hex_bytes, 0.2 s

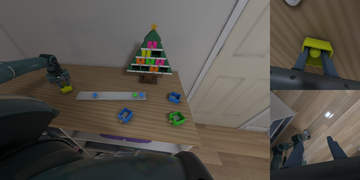R 474 369 -70, 0 100 -1, 76 -1 -65, 60. L -483 454 523, -8 99 11, -81 0 -59, 34. Base. Head 26 43. Camera 487, 0 68 73, 100 0 0

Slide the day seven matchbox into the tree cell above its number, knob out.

80080080080080080074D80380B80076B7F738CAB0800800800800800
